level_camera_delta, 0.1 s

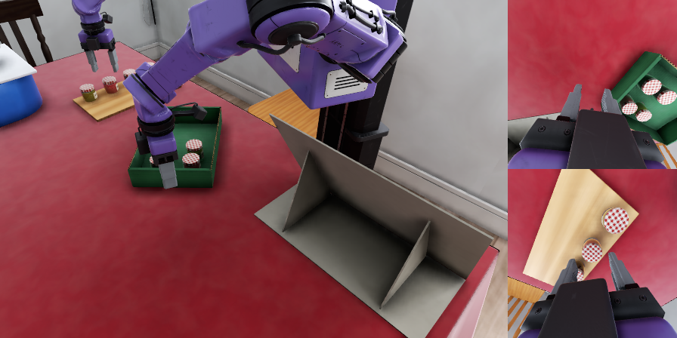R -503 547 1155, 0 100 0, -100 0 1, 60. L -186 528 587, 0 100 0, -35 0 94, 40. Base. Camera 649, 0 66 75, 100 0 0

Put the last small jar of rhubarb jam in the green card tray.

R499518501500500500500 L500500500 B500500500
